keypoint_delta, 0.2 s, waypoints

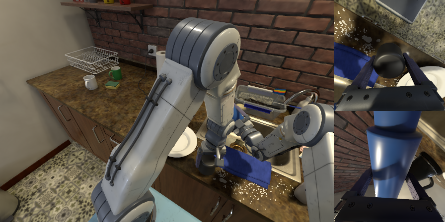R 298 465 559, -30 -6 95, -70 69 -18, 73. L 172 575 325, 0 100 0, -100 0 -2, 73. Camera 621, 0 65 76, 100 0 0

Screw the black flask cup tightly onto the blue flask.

R469510501469524500533544500 L500465501511500490489500510
